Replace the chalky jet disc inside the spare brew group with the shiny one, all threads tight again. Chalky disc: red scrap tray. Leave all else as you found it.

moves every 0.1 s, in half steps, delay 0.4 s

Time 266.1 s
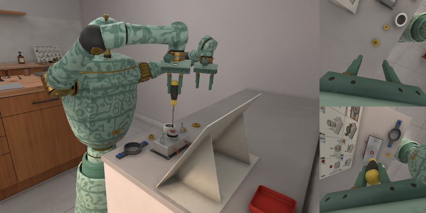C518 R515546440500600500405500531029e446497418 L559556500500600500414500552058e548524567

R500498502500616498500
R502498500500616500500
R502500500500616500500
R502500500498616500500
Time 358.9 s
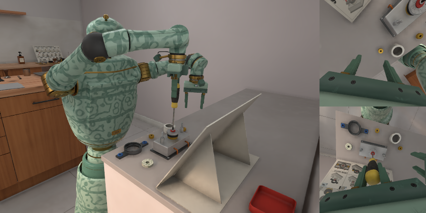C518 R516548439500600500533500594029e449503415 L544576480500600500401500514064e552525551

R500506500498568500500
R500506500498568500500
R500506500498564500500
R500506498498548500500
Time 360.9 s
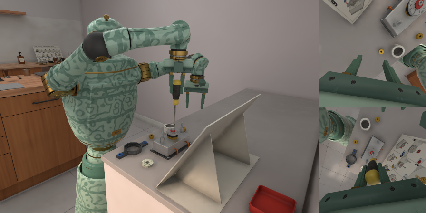C518 R517543439502600501600498500029e449501417 L546575479499600497402500517060e552526552

R606528533495446436500 L561434467445548494500
R604528533491448435500 L561436469445544492500
R593526528489456439500 L554446474451536489500
R581522524488464445500 L544454477457528489500
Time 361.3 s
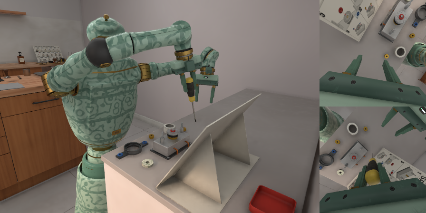C518 R535543444530595510589468531029e452508415 L556565473490595471411504545060e552532558

R558514518489476457500 L530464483467520491500
R536508514491484471500 L519476490479512494500
R517502508 L510488495489504495500
hold
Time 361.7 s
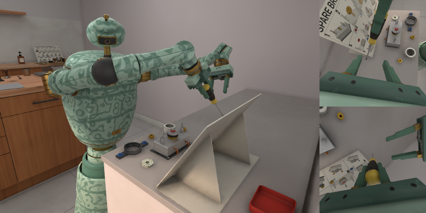C518 R556549451562575523550439561029e456523412 L569552467480579442430530565060e553537559

R498500500500500498500
hold
hold
hold
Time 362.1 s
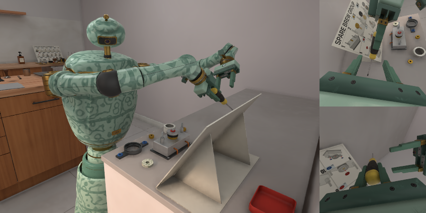C518 R566551454574561528528434570029e459531412 L574547464477569432439544566060e553538558

hold
hold
L496498500
hold
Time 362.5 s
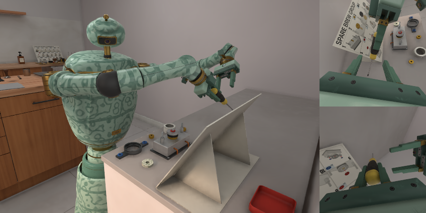C518 R566551454574561528527434570029e458531412 L574547464477569431439545565060e553539558

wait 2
L493512491500502502490
L488526479
L487536471
L486540467498500500500
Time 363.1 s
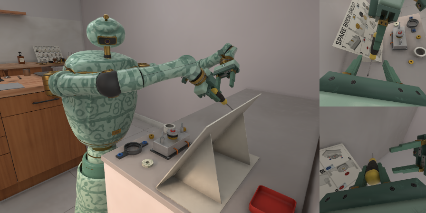C518 R565551454574561528528434570029e458531412 L574547464477569432439545565060e553539558

L486538467
L486532467
L487524473
L490518483
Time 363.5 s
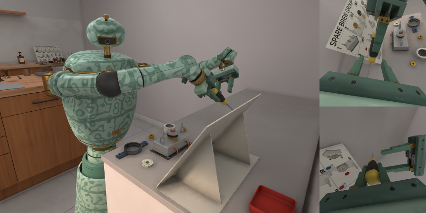C518 R566551453574561528528434570029e458531412 L572552459476569432439544566050e553541556

L495508492
hold
hold
L500498502500500500460
